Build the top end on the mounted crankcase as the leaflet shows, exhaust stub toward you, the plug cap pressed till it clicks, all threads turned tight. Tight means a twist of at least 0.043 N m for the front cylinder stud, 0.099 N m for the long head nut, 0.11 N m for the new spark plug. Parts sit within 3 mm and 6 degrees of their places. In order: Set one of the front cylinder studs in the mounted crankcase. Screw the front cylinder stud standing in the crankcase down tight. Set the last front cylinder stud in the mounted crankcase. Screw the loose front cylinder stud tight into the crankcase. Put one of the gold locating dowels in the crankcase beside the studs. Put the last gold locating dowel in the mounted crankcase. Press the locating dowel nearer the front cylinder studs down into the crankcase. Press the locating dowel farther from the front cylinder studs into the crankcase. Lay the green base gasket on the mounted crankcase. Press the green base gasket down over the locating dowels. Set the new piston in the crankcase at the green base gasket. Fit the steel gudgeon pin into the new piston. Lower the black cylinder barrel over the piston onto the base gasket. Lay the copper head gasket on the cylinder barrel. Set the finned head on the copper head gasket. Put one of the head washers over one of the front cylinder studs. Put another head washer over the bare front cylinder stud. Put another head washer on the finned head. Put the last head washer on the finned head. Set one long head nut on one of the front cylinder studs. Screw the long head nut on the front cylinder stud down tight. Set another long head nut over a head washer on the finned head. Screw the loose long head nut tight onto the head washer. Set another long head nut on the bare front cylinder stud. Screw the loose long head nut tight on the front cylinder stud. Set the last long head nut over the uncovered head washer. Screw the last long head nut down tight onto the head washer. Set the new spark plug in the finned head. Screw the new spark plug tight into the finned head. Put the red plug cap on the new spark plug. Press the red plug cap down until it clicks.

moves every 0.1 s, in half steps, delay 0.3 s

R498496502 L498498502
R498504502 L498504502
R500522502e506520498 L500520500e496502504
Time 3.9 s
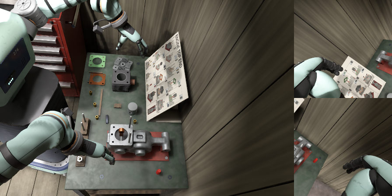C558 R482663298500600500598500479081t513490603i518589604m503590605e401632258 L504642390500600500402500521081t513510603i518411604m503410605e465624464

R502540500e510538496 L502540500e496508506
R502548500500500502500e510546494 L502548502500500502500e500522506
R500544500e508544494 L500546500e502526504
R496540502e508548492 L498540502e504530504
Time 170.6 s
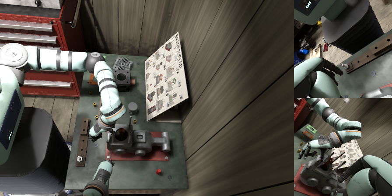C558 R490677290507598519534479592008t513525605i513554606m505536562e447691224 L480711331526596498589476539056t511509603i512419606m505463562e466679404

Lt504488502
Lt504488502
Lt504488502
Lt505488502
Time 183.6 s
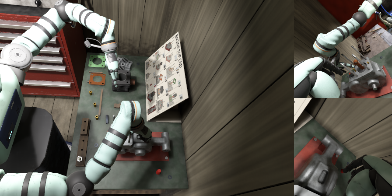C558 R519710332475597494594522473049t512497605i513581605m505536562e469680279 L488677382508598481461521590049t513503605i512419606m505463562e425659459

hold
hold
hold
R490500489
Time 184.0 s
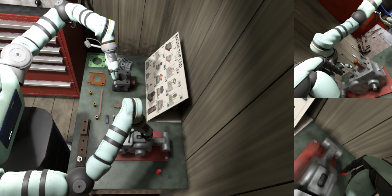C558 R520708333475597494594522473049t513497605i513582605m505536562e469678281 L488677382508598481461521590049t513503605i512419606m505463562e425659459

R483502484
R488508488
R495510496
R499506502
R501498503
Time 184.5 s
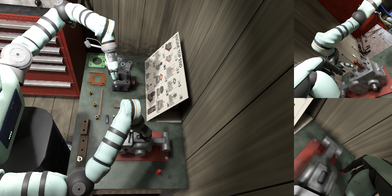C558 R519709331475597494594522473049t513497605i513582605m505536562e469680278 L488677382508598481461521590049t513503605i512419606m505463562e425659459

hold
R500490500
R503486503
R504482506
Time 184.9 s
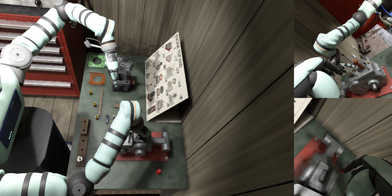C558 R519710332475597494594522473050t512497604i513582605m505536562e469680279 L488677382508598481461521590049t513503605i512419606m505463562e425659459

hold
R498494499
hold
hold
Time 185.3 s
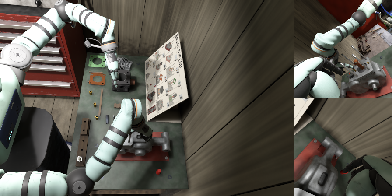C558 R520708333475597494594522473050t513497605i513582605m505536562e469678280 L488677382508598481461521590049t513503605i512419606m505463562e425659459

R497504497
R497512497
R498512499
R500508500
R501508498
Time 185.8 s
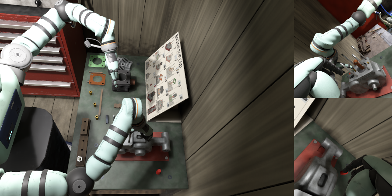C558 R520709333475597494594522473050t513497605i513581605m505536562e469679280 L488677382508598481461521590049t513503605i512419606m505463562e425659459

R503510499
Rt502505501
R499506497t503507501
Rt504509502
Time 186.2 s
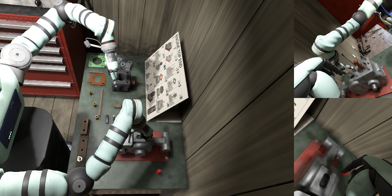C558 R521710333475597494594523473054t511493603i513582605m505536562e469680281 L487676382509598481461521590049t513503605i512419606m505463562e425659459

Rt505510502
Rt506510502
Rt506510502
Rt506511502
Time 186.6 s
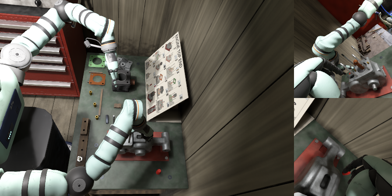C558 R521711333474596494593523473054t510493603i513581605m505536562e469680281 L487676382509598481461521590049t513503605i512419606m505463562e425659459

Rt507512502
R498508499
R500512500t507513502
R500516500t508513502
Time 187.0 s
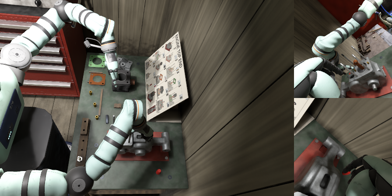C558 R521711333474596495593523473053t510493603i513582605m505536562e469680282 L487676382508598481461521590049t513503605i512419606m505463562e425659459

R500518500t508513502
R500520500t509514502
R500522500
R501520498t509515502
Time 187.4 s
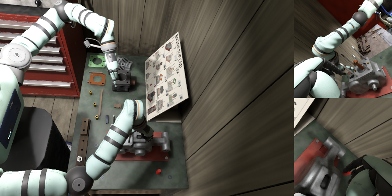C558 R521711334474596495593524473052t510494604i513581605m505536562e469680282 L487676382509598481461521590049t513503605i512419606m505463562e425659459

Rt510516503 L501498498
Rt510517503
Rt510518503
Rt510520503
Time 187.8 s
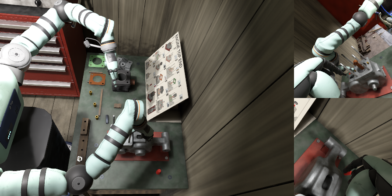C558 R521712334473596495593525473053t511493603i513582605m505536562e469680283 L487676382509598481461521590049t513503605i512419606m505463562e425660459

Rt510522503
Rt509523503
Rt509524502
R500520496t509524502
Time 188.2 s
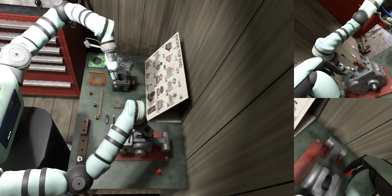C558 R521712334473596495593525473055t512492603i513582605m505536562e469680283 L487677382509598481461521590049t513503605i512419606m505463562e425660459

R502524494t509525502
R502526494t509526502
R502528494t508527502
R502528494t508529502
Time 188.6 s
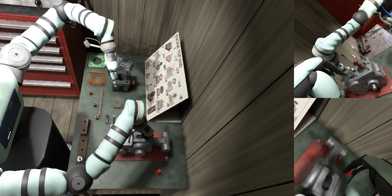C558 R521712334473596495593525473054t513492604i513582605m505536562e469680283 L487676382509598481461521590049t513503605i512419606m505463562e425660459

Rt508530501
Rt508531501
Rt508532501
hold
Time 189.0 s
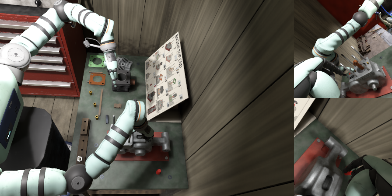C558 R522713334472596496593526474055t513491603i513581605m505536562e469680283 L487676382509598481461521590049t513503605i512419606m505463562e426660459

hold
R499526493
R497524492t507528501
R496516494t506527501
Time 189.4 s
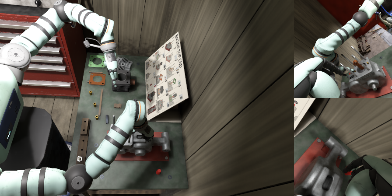C558 R522713334472596496593526474051t513495604i513582605m505536562e469681283 L487676382509598481461521590049t513503605i512419606m505463562e426660459

R496508494
R498502495t505524501
R498494495t504521500
R498482495t503520500
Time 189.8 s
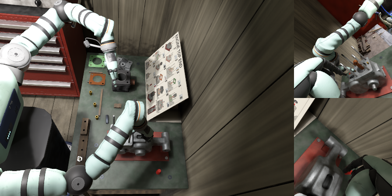C558 R521712334472596496593526473048t515499605i513581605m505536562e469681282 L487677382509598481461521590049t513503605i512419606m505463562e426660459

R497474497t502515500
R494476498t497492500
Rt495482499
Rt495481499
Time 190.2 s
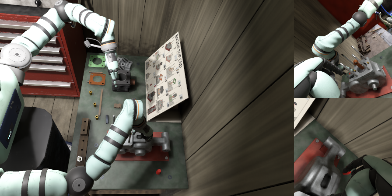C558 R521710333474596495593523473030t518516605i513581605m505536562e469679281 L488677382508598481461521590049t513503605i512419606m505463562e425659459

hold
hold
hold
hold
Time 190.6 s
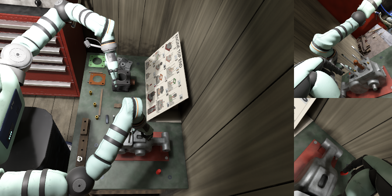C558 R520707333475597494594522473045t514501605i513582605m505536562e469678281 L487676382509598481461521590049t513503605i512419606m505463562e425659459

Rt500499500
R496482498 L491506511500494500500t500498498i501504495
R497452497 L479524532501486503500t500493493i501510488
R496420498500498500500 L467542556503478503500t499489486i500511486
